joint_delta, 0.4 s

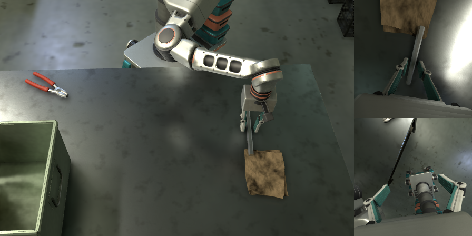R joints 116 3 -87 92 -103 115 -128, 415 57 278, 0 0 -100, 0 -100 0, 144. L joints 68 9 83 101 63 132 70, 317 702 26, 0 0 -100, 71 -71 0, 32. Torso joints 286. Camera 1023 1064 1083, -42 -42 -81, -73 68 2

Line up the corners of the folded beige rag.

R500500500501500500500501 L529506491498468503490506
